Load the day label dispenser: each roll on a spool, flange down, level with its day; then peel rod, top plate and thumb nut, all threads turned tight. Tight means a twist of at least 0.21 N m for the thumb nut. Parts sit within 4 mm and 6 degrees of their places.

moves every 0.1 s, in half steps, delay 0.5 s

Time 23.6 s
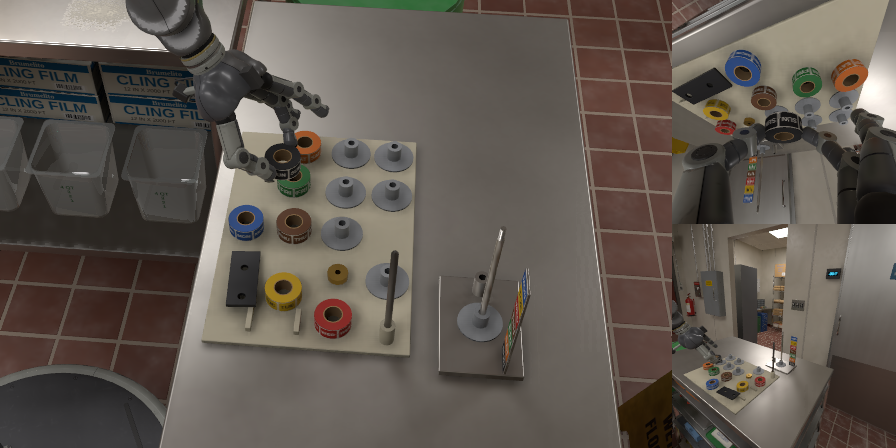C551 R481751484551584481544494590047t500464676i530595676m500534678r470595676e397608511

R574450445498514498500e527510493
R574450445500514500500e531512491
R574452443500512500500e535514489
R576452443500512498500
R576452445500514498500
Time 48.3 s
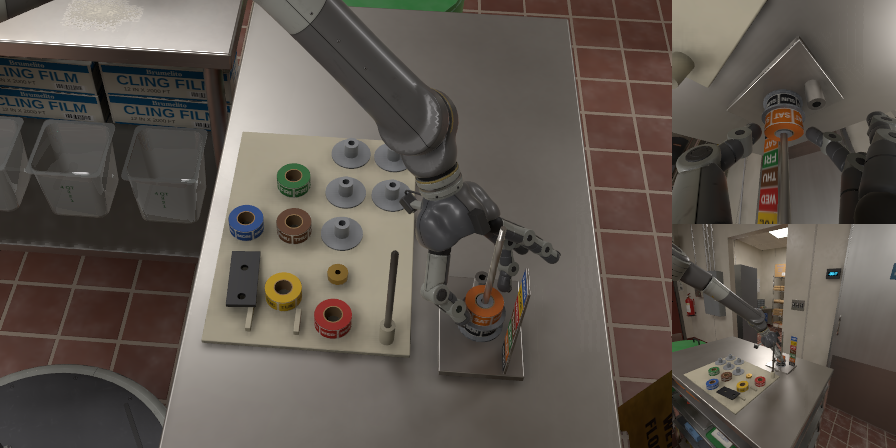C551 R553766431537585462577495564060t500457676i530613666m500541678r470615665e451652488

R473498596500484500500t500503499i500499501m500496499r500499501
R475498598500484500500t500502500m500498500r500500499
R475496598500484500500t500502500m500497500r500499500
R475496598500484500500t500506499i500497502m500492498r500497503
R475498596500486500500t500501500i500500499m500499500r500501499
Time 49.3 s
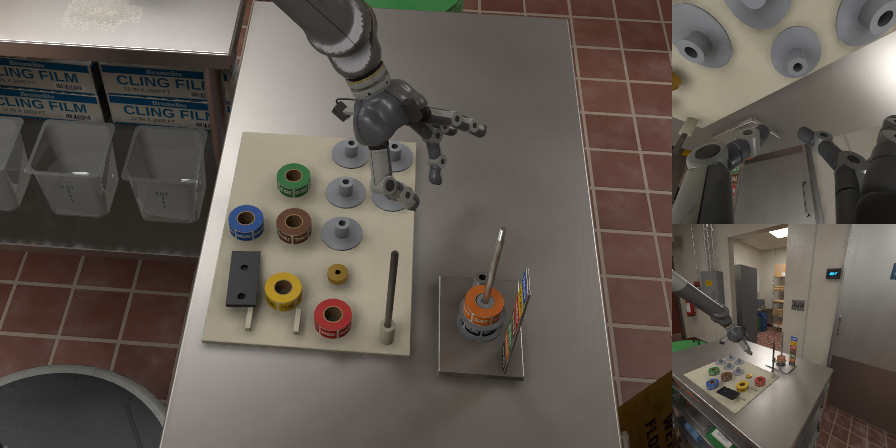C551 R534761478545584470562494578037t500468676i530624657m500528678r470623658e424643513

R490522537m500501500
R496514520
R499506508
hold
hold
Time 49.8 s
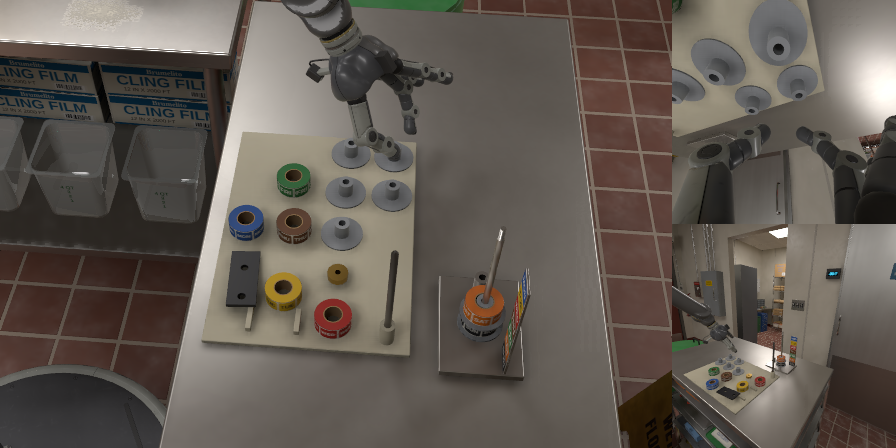C551 R526762506550584477550494586035t500470676i530625656m500527678r470624657e412647521

hold
R500516500500498500500
R500532500
R500538498
R500532500t500505500m500496500
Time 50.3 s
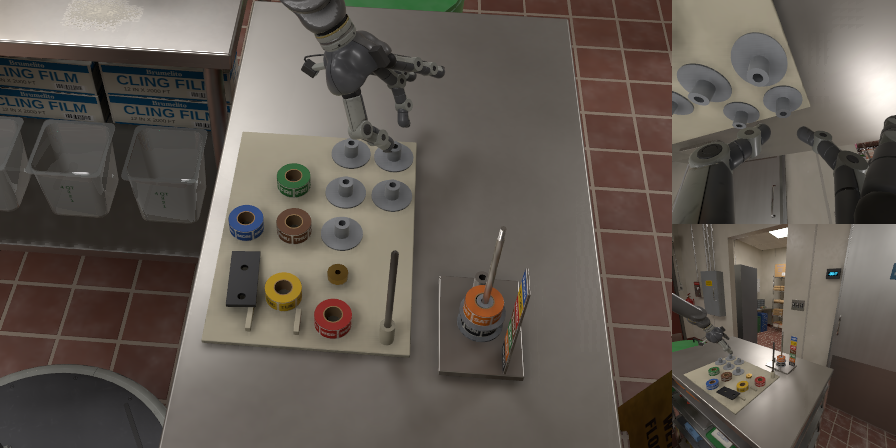C551 R525766512550584477549494587035t500470676i530625657m500528678r470625657e410651523

R498520500m500495500
R500510500t500505500m500495500
Rt500505500m500495500
R500504498t500505500m500495500
Rt500505500m500495500
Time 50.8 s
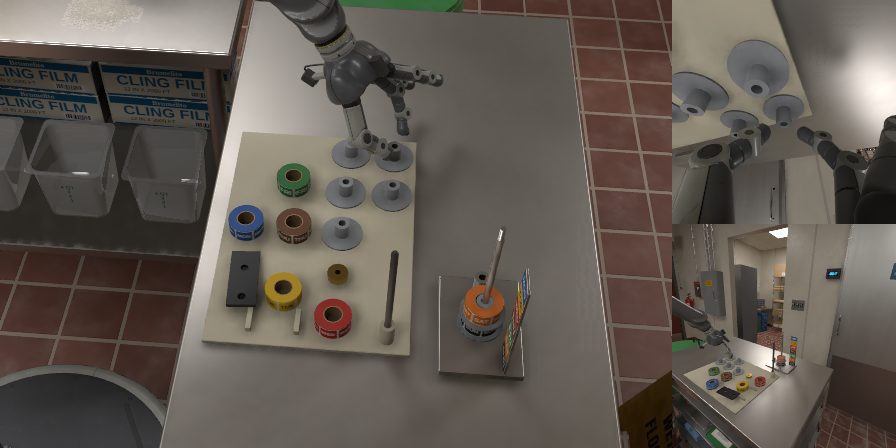C551 R525771512550584478549494587035t500470676i530625657m500528678r470625657e411655522

R500500500t500501500m500499500
R500484500t500503499i500499501m500494498r500498502
R500466500t500506498i500495504m500489496r500493506
R500448500t500509496i500492507m500486494
R500440500i500493506m500487495r500493506e488458501
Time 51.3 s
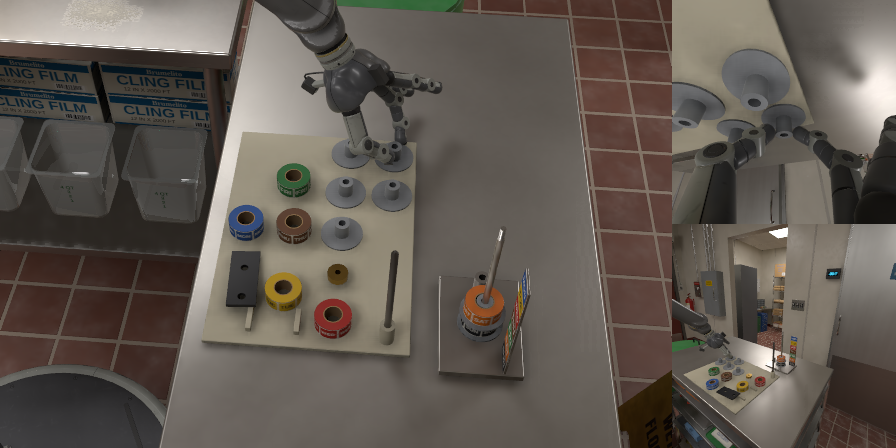C551 R525775512550584478549494587022t500476676i530625657m500522678r470625657e412657522

R500448500t500509497i500492506m500487495r500492506e486464501
R500464500500500500500i500492506r500492506e494476499
R500482500i500492506m500486495r500492506e496488500
Ri500492505r500492505e498496500
R500500498
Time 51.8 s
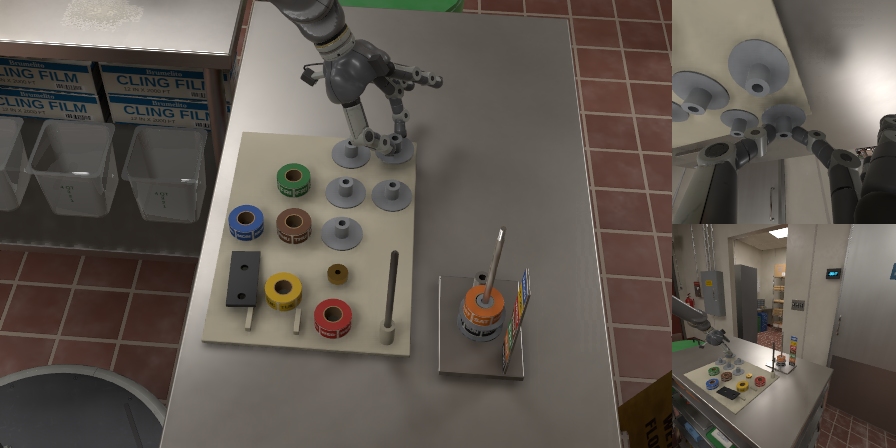C551 R525768512550584478548494587019t500478676i530621660m500520678r470620661e411652522

Ri500497502r500497502
Ri500495503r500496502
hold
R505490486i500497502r500497501
R512472461i500498501r500497501
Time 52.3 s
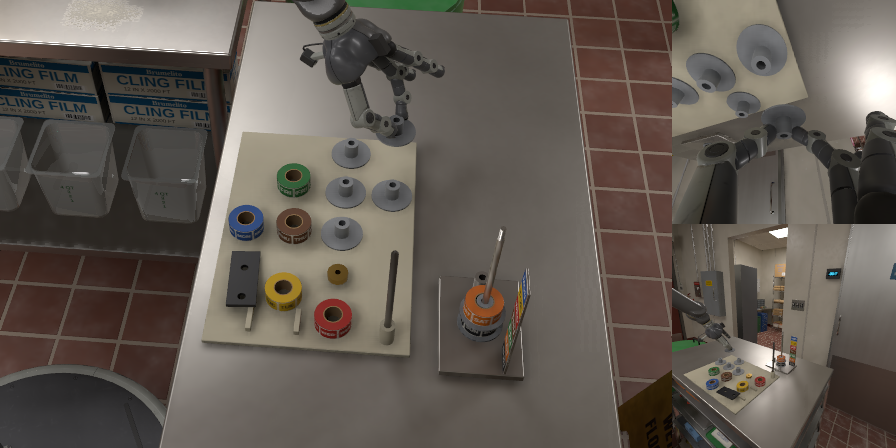C551 R525760512550584478548494587018t500478676i530610669m500520678r470609669e409646522

R520456438r500496502e524450476
R525444422i500500499r500495502e531440467
R526440418i500499500r500495502e534434459
R526440416i500498501e534436455
R528440414i500495502r500498501
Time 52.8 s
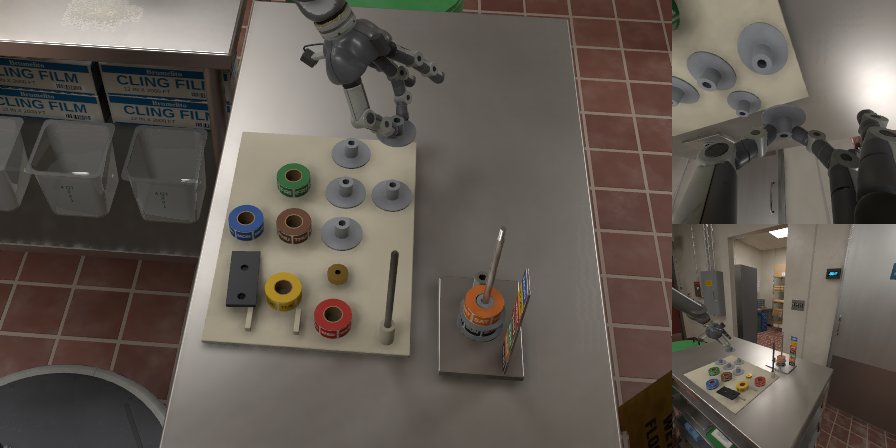C551 R525759511550584478548494587018t500478676i530602673m500520678r470602673e409645522

R528440414
R526440414
R526440414i500497501
R528438416
R528440416498502500500
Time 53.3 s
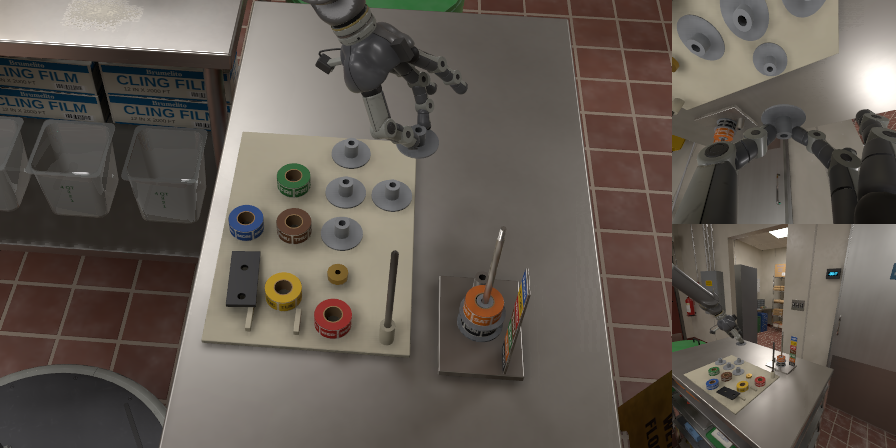C551 R532744490550584478548494587018t500478676i530601674m500520678r470596676e418628512

R528444414e519468450
R528448412e523470444
R529456408e528474440
R531468405e532482437
R528482412e532490439
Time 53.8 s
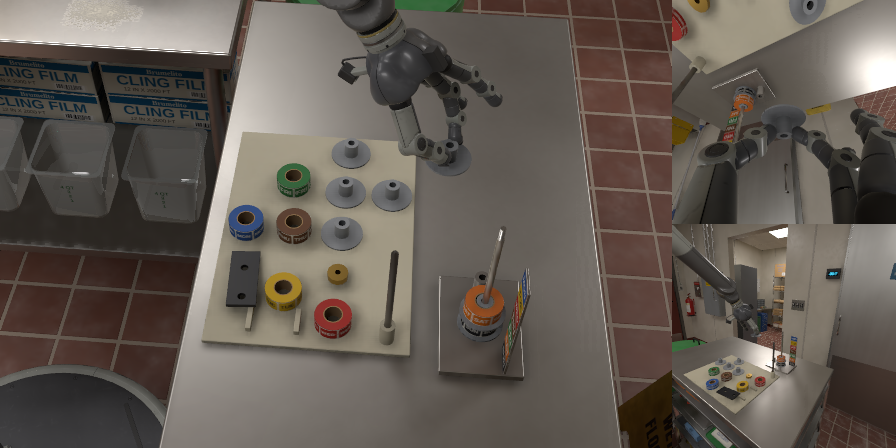C551 R541727467550584478548494587018t500478676i530595676m500520678r470595676e426612496

R523494428e529498449
R517506451e524504464
R506518476e518508482
R503516492
R500508500
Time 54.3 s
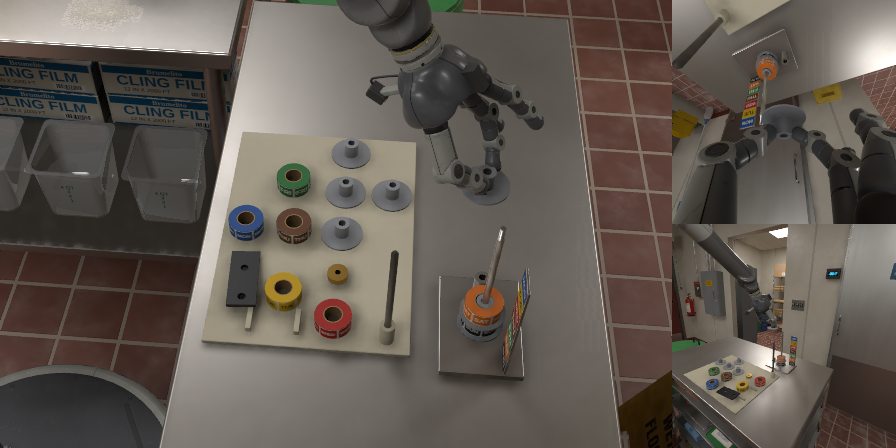C551 R549714441550583477549494587018t500478676i530594676m500520678r470595676e434604480

R500502502500500500500
hold
hold
R500504500
R500506500
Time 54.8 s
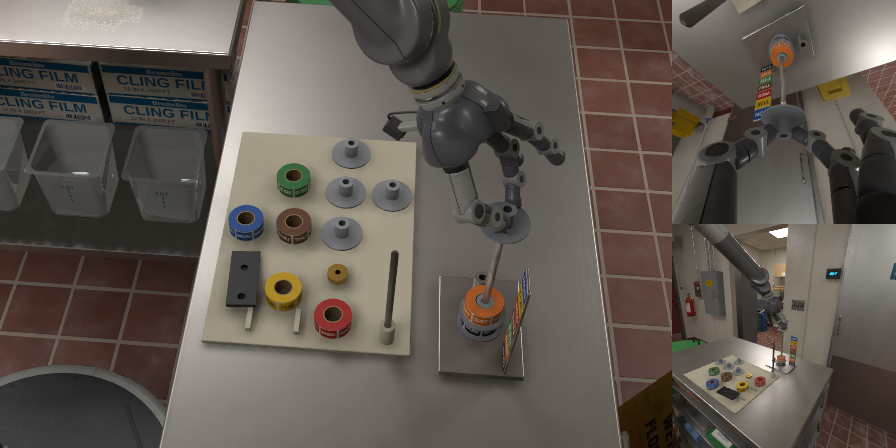C551 R553716430550583477549494587018t500478676i530594676m500520678r470595676e440605471

R500510500
R500516500
R498528500
R498538498
R500554498
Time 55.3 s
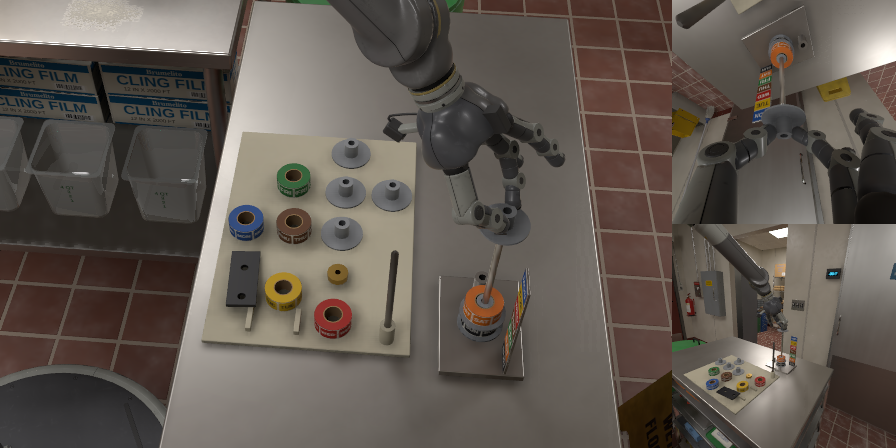C551 R553717430550584477549494587018t500478676i530594676m500520678r470595676e440605471

R500570500
R500584502
R500592500
R500592500
R500584500
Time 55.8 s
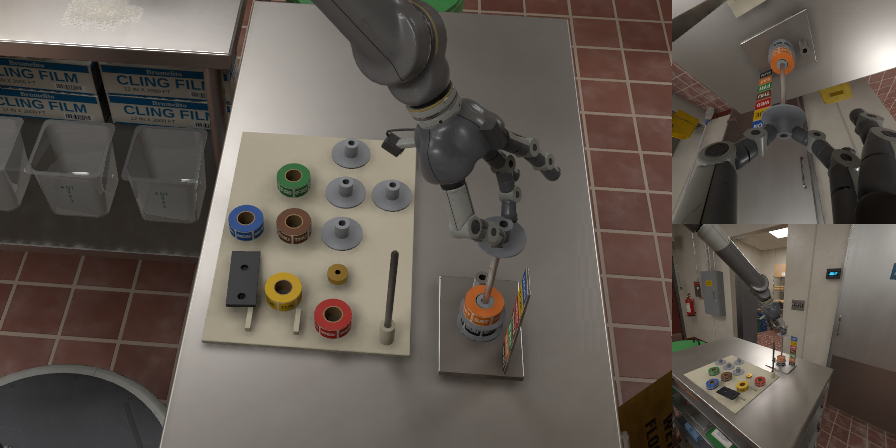C551 R553725430550584477549494587018t500478676i530594676m500520678r470595676e442608471

R498566500
R498546502
R498530500
R500520500t500507498m500490497
Rt500502499m500497499
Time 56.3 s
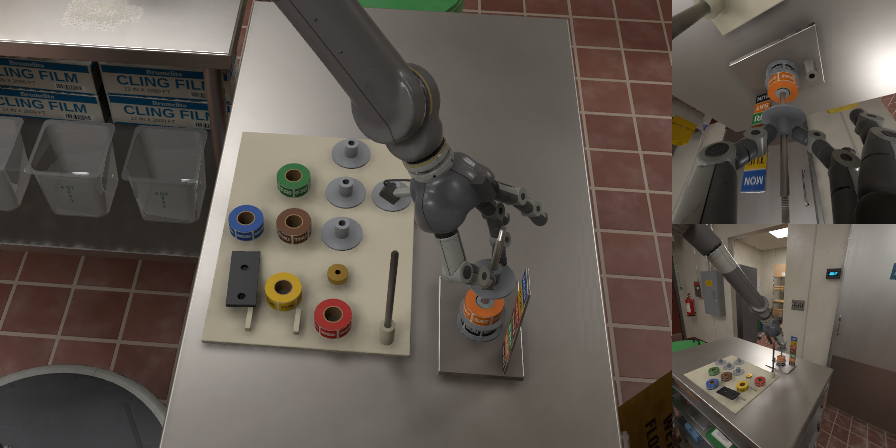C551 R553747430550584477549495587018t500478676i530594676m500520678r470595676e451620469

R500498500t500499500m500501500
Rt500498500m500502500
Rt500496500m500503500
Rt500495500m500504500
Rt500495500i500514493m500504500r500515492
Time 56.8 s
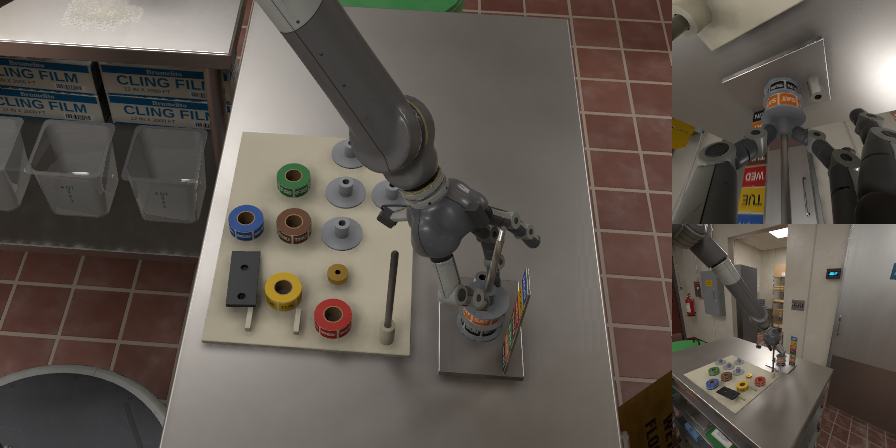C551 R553759430550583477549495587018t500478676i530594676m500520678r470595676e455628467

Ri500517491r500520489
R496498504i500517490r500520488
R474490516i500516489r500515489
R451482531i500514490r500511491
R437484552i500511492
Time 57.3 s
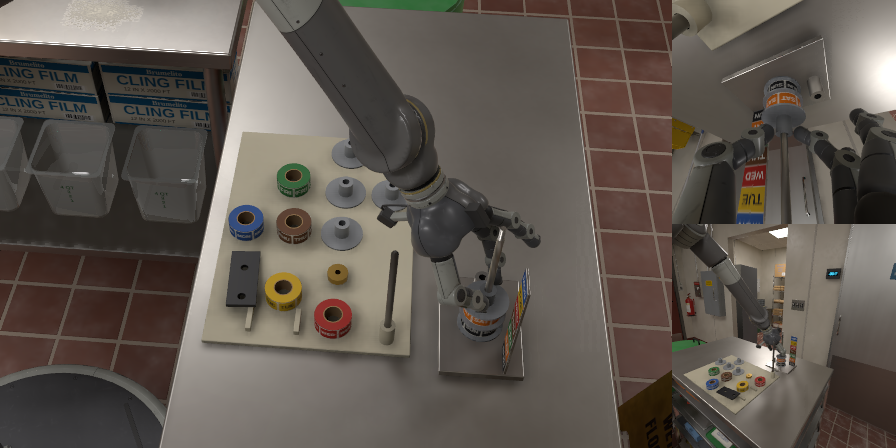C551 R553759430550583477549494587027t500474676i530595676m500524678r470595676e455628466

R431494566500500502500t500496500m500504500r500505496
R438502579500498502500t500488500i500502498m500513500
R446506585500496500500t500485500m500516500
R445508587498496500500t500487500
R444508585498496502500i500503497
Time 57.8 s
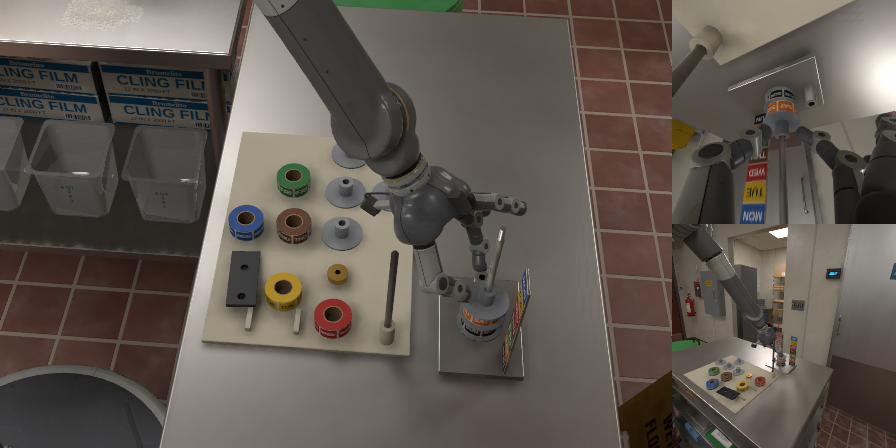C551 R546756435550583477549494587032t500471676i530621660m500526678r470621660e453623468

R440506583
R436506576500496500500
R429506572500496500500
R425504567500496500500e437494554
R422502565500496500500e435492548
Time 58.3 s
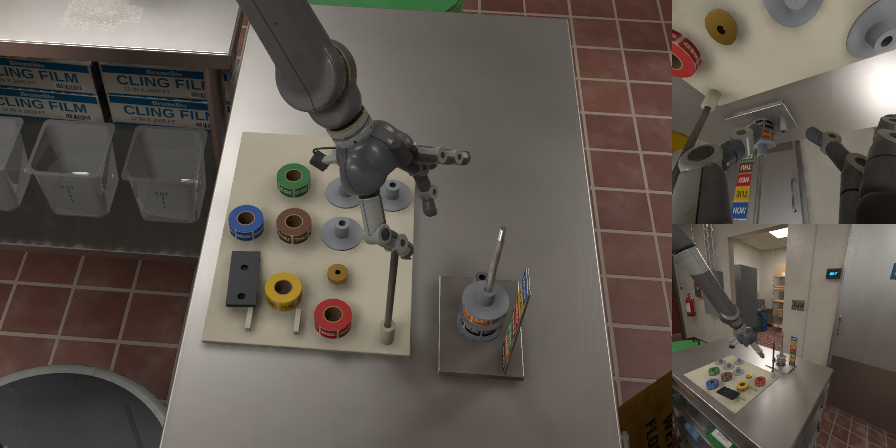C551 R529757457551584479546494589061t500458676i530622659m500541678r470625657e441618485

R420502563498496502500e429494548
R418504559498496502500e425500549
R418508557
R429520549500498500500
R444532541500498500500
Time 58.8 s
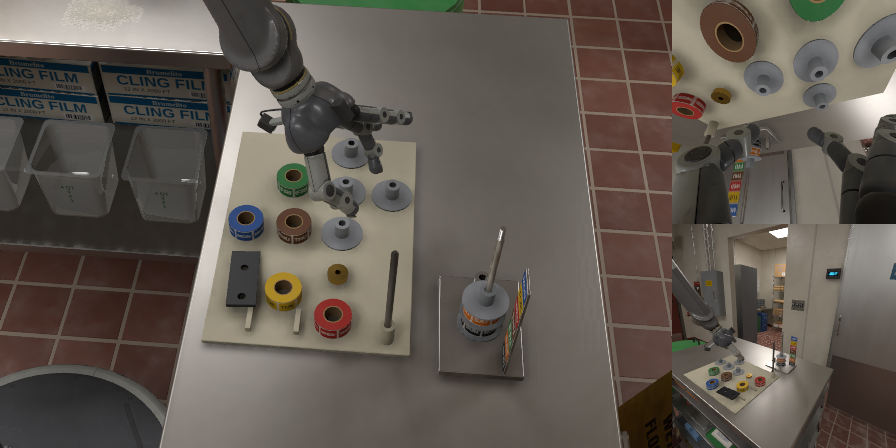C551 R509758478552584481543494590064t500455676i530622659m500543678r470625657e424617501

R465534527
R482528516
R493516507
hold
hold
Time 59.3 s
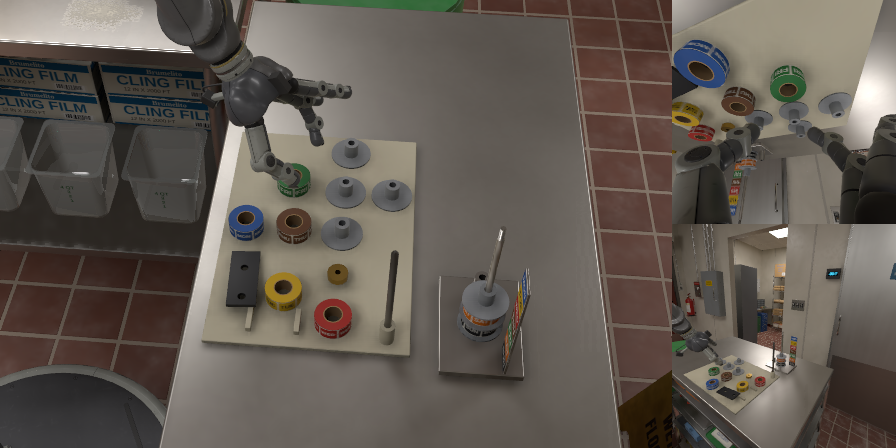C551 R487762493552584482540494591064t500455676i530622659m500543678r470625657e405617513

hold
R500518500
R500534500500498500500
R502536500
R500530498t500504500i500502498m500496500
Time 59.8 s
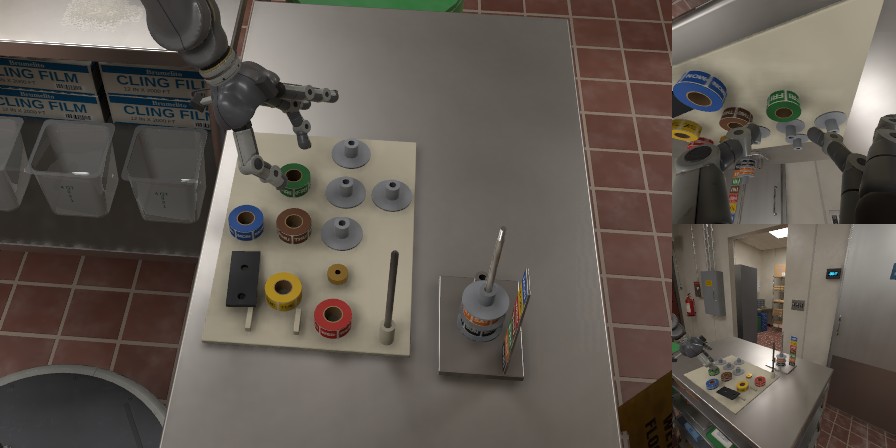C551 R484767496552584482540495592064t500455676i530622659m500543678r470625657e401622518

R498520500t500505500m500495500
R500510500t500505500m500495500
R500506500t500505500i500503497m500495500
R500504500t500505500m500494500
R500502500t500505500
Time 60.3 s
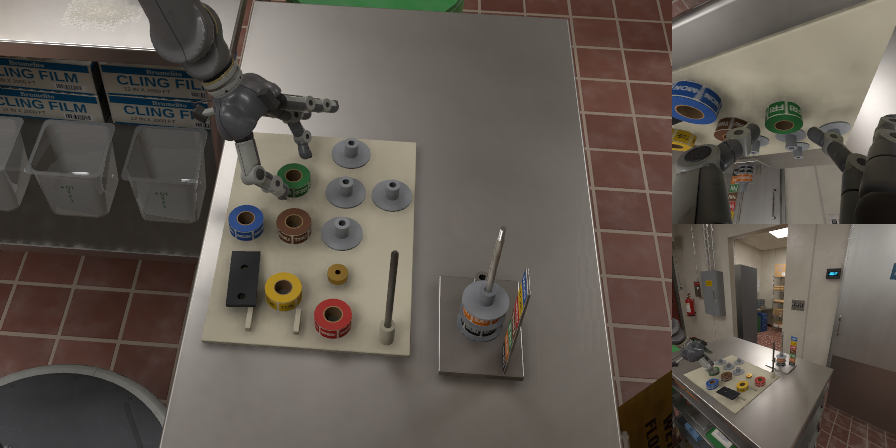C551 R484772496552584482539495592064t500455676i530622659m500543678r470625657e405626518

R500498500t500501500m500499500
R500484500t500503499i500503497m500494498r500499501
R500466500t500507498i500499500m500489497r500496504
R500448500t500509498i500495504m500485496r500491507
R500440500i500493505r500491507
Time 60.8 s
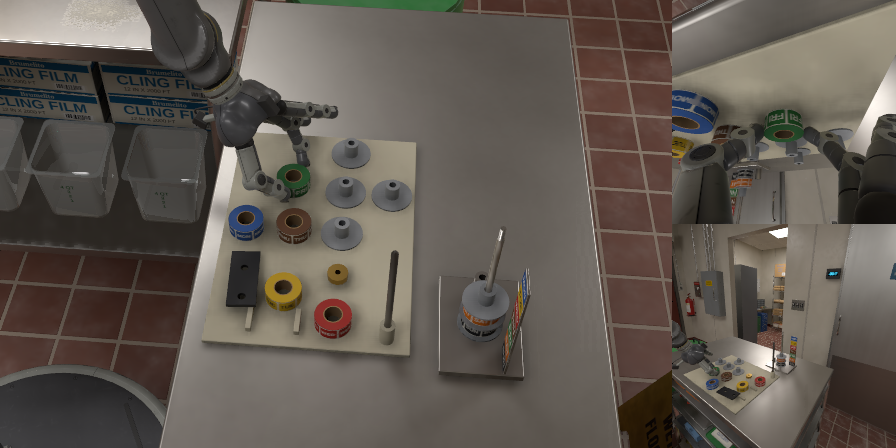C551 R484776496552584483539495592051t500462676i530621660m500536678r470625657e407628518

R500450500t500509498i500495504r500492506
R500464498i500497502r500492506
R500482498i500499500r500492505
R500496500i500499501r500492505
Ri500496502r500492505
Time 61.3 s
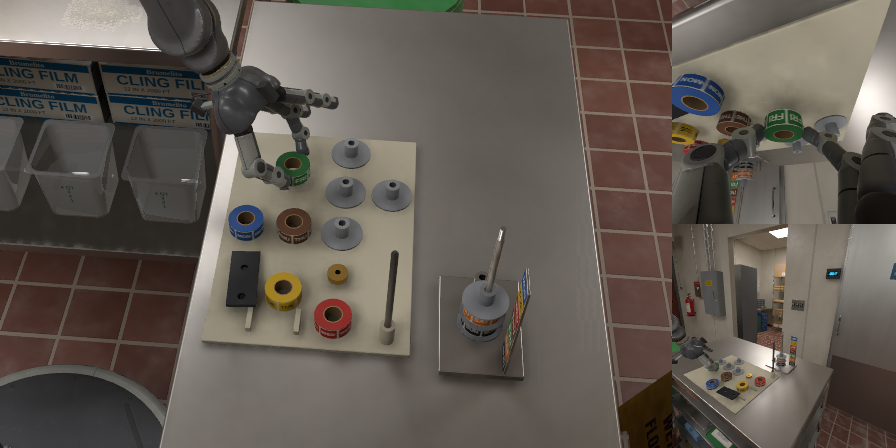C551 R484769496552584483539494592049t500463676i530616664m500535678r470621661e403623517

Ri500494503r500492505
R504496496i500496502r500492504
R520482480i500495503r500495502
R538468461i500494503r500497501
R553456445i500495502r500496501
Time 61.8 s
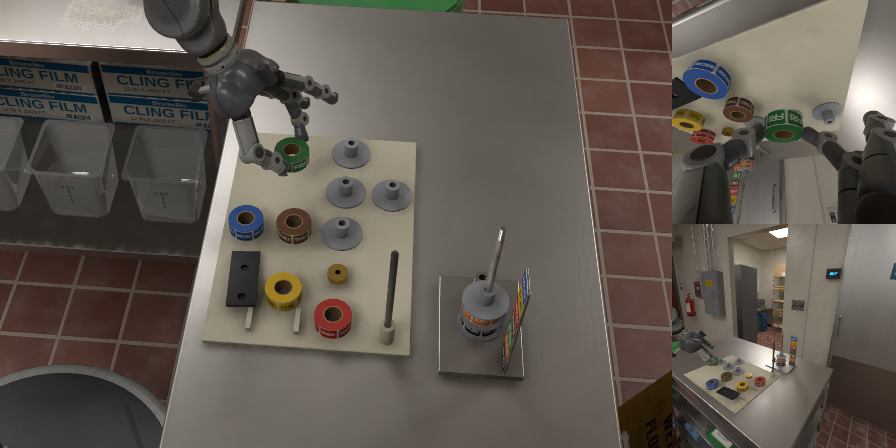C551 R484761496552584483539495592049t500463676i530609670m500534678r470607670e398618516

R562448438
R564446436i500497501
R564446436
R564446436
R564444436
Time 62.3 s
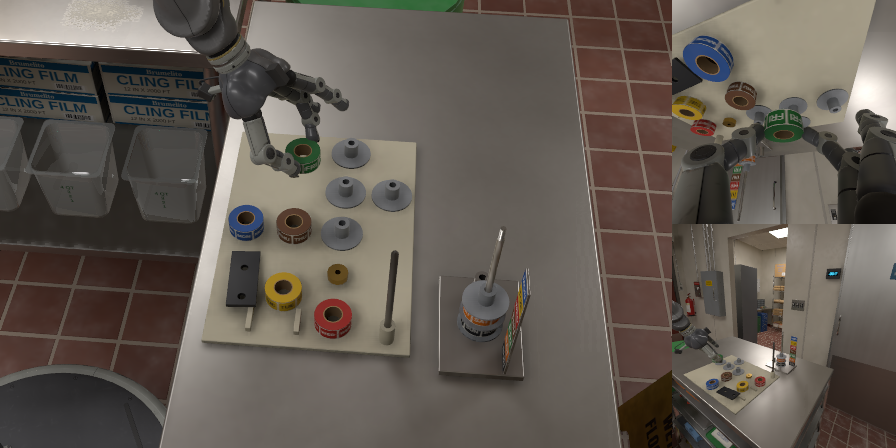C551 R490756490552584483539495592049t500463676i530600675m500534678r470598675e402614513

R564444438
R564446438500502500500
R564446438e522486464
R564446438e522488464
R564446436
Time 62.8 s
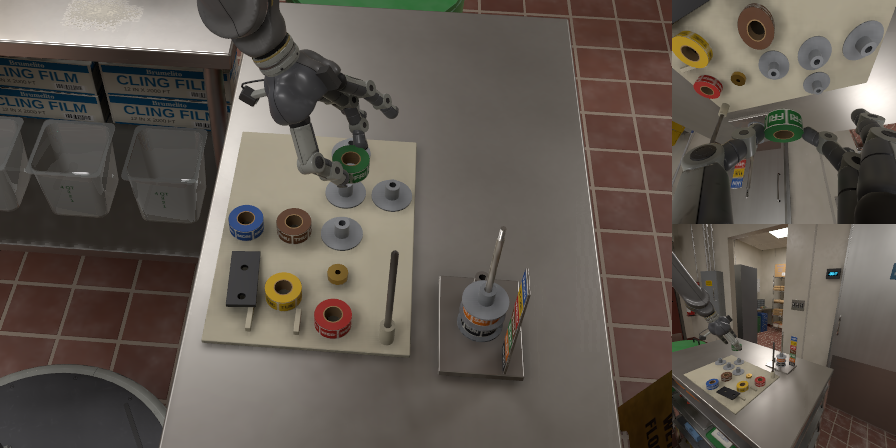C551 R506742474552584483539495592049t500463676i530596676m500534678r470594676e415603497

R564448436
R567452434
R569460432
R571470430
R567480434
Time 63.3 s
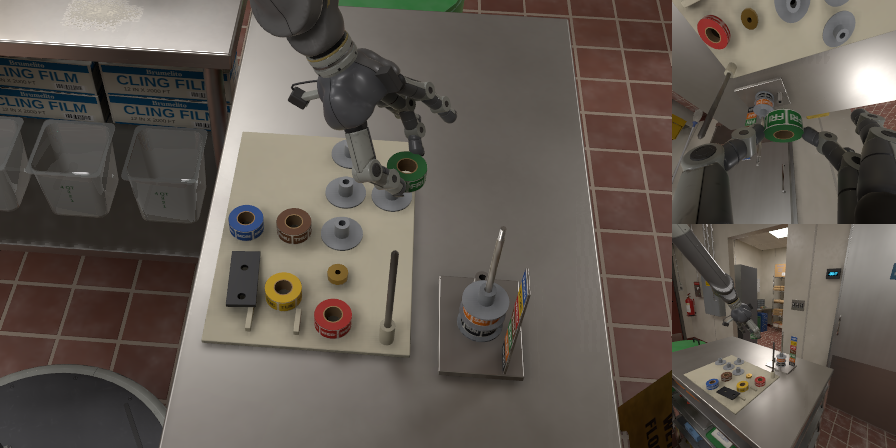C551 R526725456551584482540495592049t500463676i530596676m500534678r470594676e422597485

R553494445
R540506462e532524477
R522518480e523522488
R507532495
R498550500498500496500
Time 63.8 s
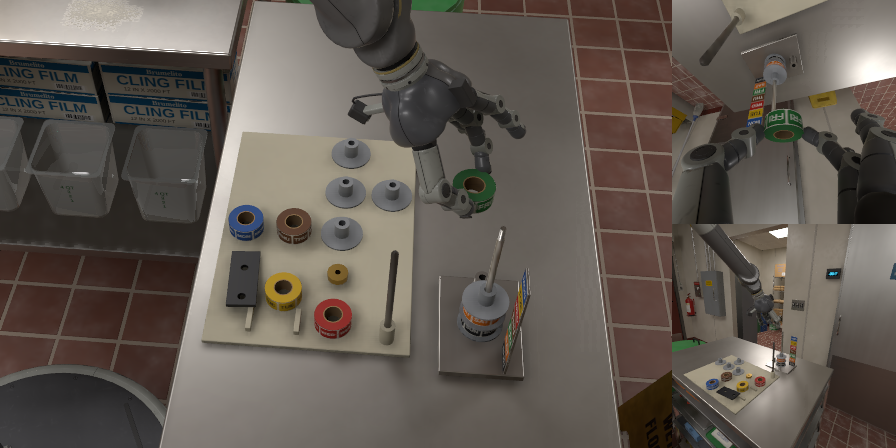C551 R546714437551584482540495592049t500463676i530596676m500534678r470594676e432598473

R496570502497500492500
R496588502495500487500
R494600503493500487500
R494596503493500487500
R494584503495498487500
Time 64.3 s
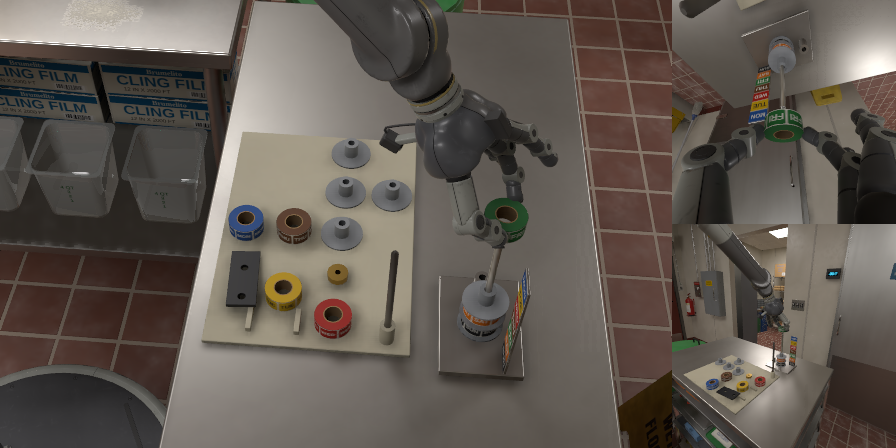C551 R553720430552584482540495592049t500463676i530596676m500534678r470594676e441604467

R496562502497498490500
R498540502
R498518504
R498504502500500498500
hold
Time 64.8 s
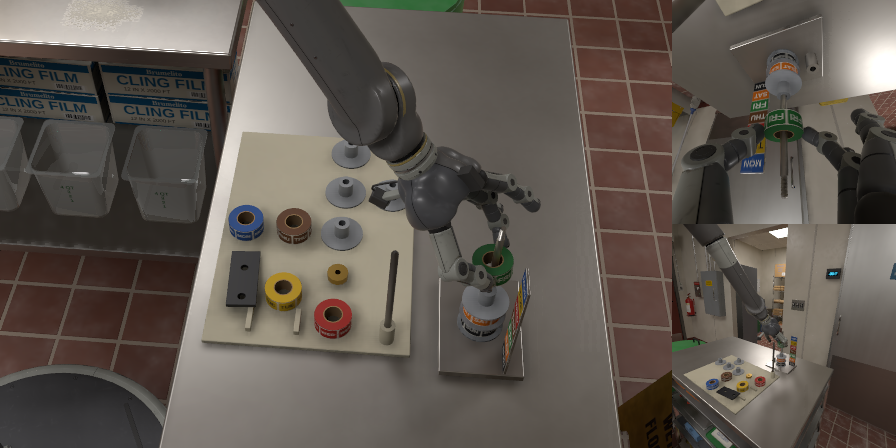C551 R553742430559578478540496592049t500463676i530596676m500534678r470594676e450613461

hold
hold
R500502500
R500506500
R500508500
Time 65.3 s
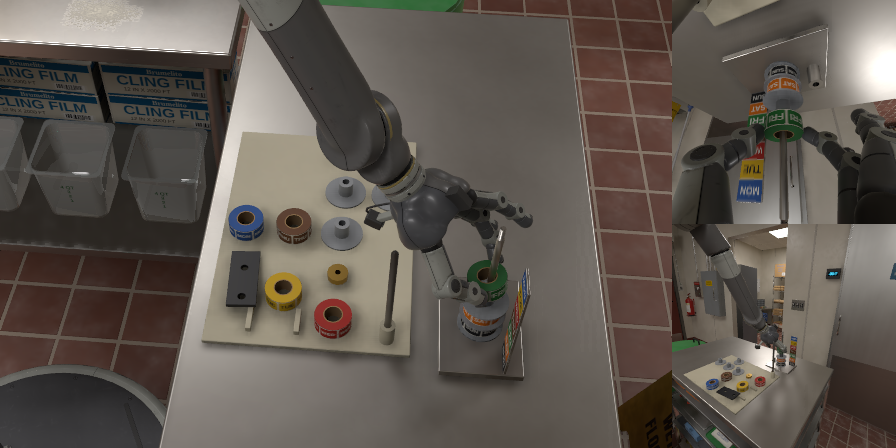C551 R552752430563574477539495592049t500463676i530596676m500534678r470594676e454619457

R502506500498500502500
R504502500500500502500
R504502500502498504500
R505504494505500511500
R504506496507500515500
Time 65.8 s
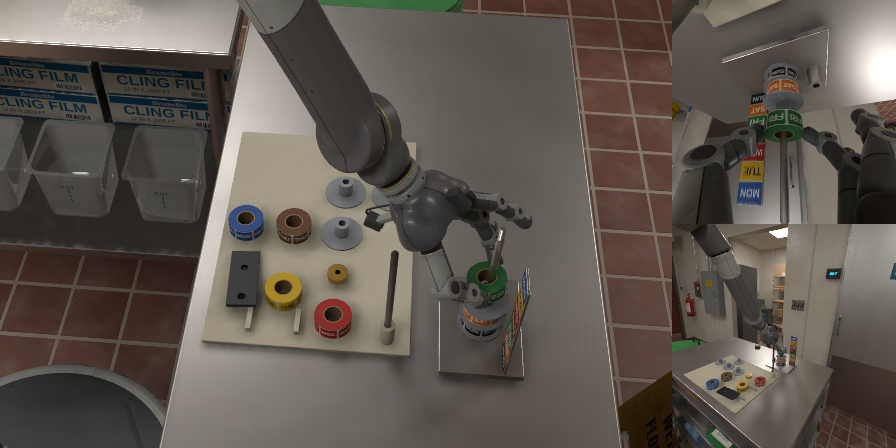C551 R552753430563574477539495592049t500463676i530596676m500534678r470594676e454619457

R504506498507500515500
R502508498505500513500
R502508500503500508500
R502510500504500504500
R500512500
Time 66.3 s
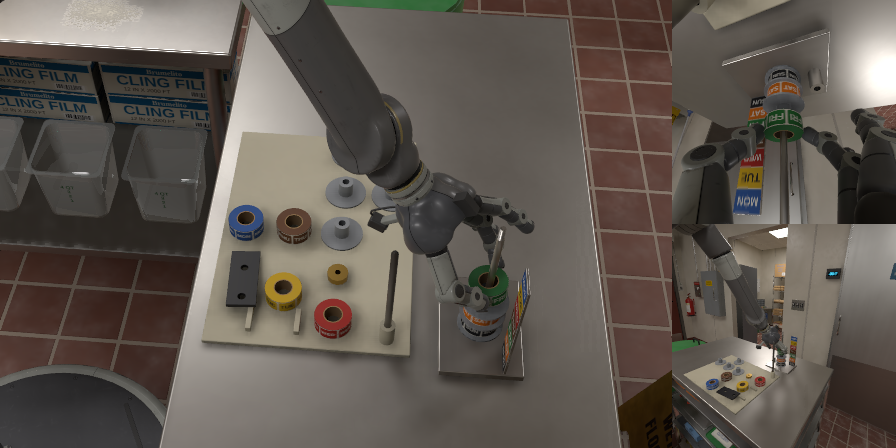C551 R553754430558578479539495592049t500463676i530596676m500534678r470594676e455621458

R500510500
R500508500
R500508500t500507499i500499500m500490498
Rt500502500m500497500
Rt500499500i500501500m500501500
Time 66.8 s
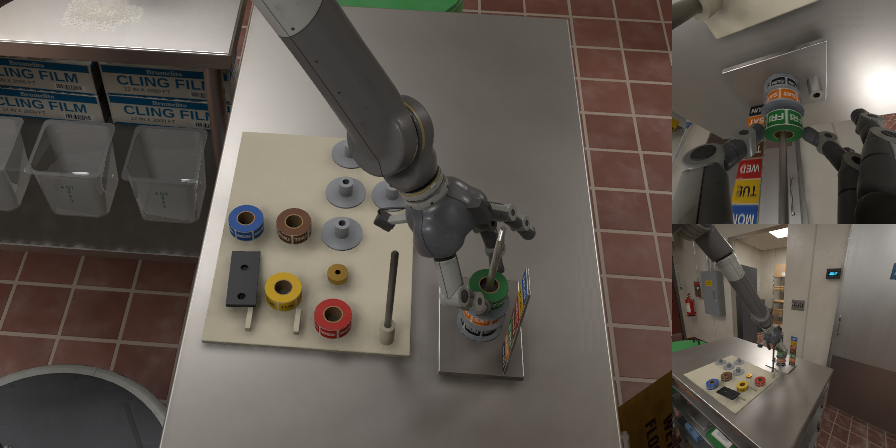C551 R553757430552584482539495592049t500463676i530596676m500534678r470594676e456623459

R498498500t500498500i500501500m500502500
Rt500497500m500503500
Rt500496500m500504500
Ri500505497r500506498
Rt500497500i500516491m500503500r500518491
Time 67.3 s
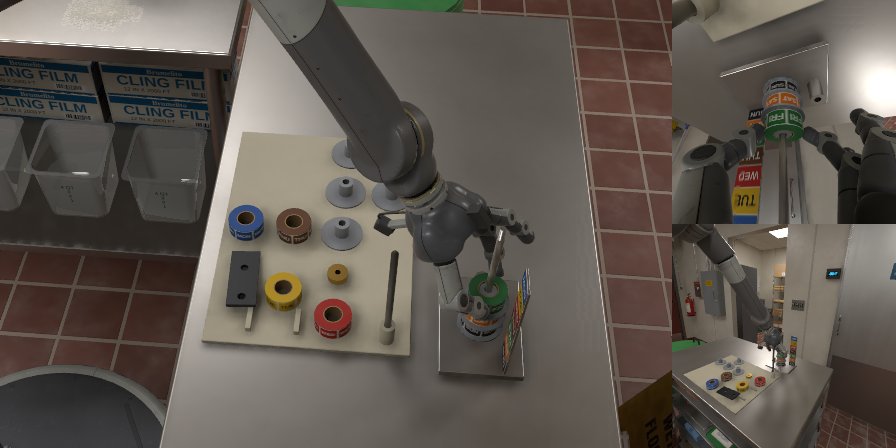C551 R554759430552584482539495592049t500462676i530595676m500535678r470594676e457625458

R496498502i500519489r500520489
R475490514i500519487r500518489
R451482529i500514490r500514490
R449484555i500510492r500510492
R463494577500502500500t500504500i500506495m500496500r500506494
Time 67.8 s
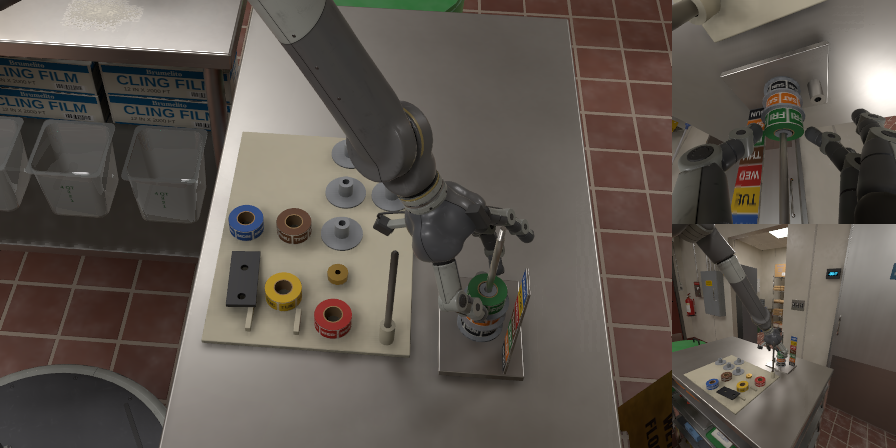C551 R553759430552584482539495592058t500458676i530598675m500540678r470598675e457625458

R493504592t500512500m500488500
R517508600500504502500m500488500
R512506604t500503499m500496499r500503497e453562636
R496504604498502500500t500506499i500500499m500492498r500502498e444556623
R474504600498502498500t500501500i500503497m500498500r500505495e438540603
